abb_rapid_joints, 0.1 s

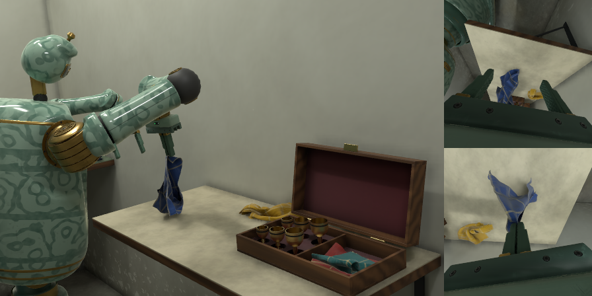R joints 124 17 -100 102 131 -98 96, 473 -27 221, 16 -1 -99, -29 96 -6, 1. L joints 103 69 -87 111 140 -86 -24, 464 243 187, 1 -52 -86, 100 2 0, 90. Torso joints 261. Base. Camera -373 -1504 586, 57 80 -21, 80 -59 -8
T_ROB_R: MoveAbsJ [124.0,16.9,-100.5,102.5,131.5,-98.1,96.2], vmax, fine, tool0;
T_ROB_R: g_MoveTo 1.4;
T_ROB_L: MoveAbsJ [102.6,68.7,-87.1,111.0,140.1,-86.3,-24.1], vmax, fine, tool0;
T_ROB_L: g_MoveTo 90.1;
Set_torso [261.3];
Set_base [0.0,0.0,0.0];

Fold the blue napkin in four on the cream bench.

T_ROB_R: MoveAbsJ [126.8,16.2,-99.7,101.6,135.3,-99.7,96.5], vmax, fine, tool0;
T_ROB_R: g_MoveTo 0.0;
T_ROB_L: MoveAbsJ [101.7,69.1,-86.8,110.8,140.8,-85.1,-25.6], vmax, fine, tool0;
Set_base [0.0,-0.1,0.0];
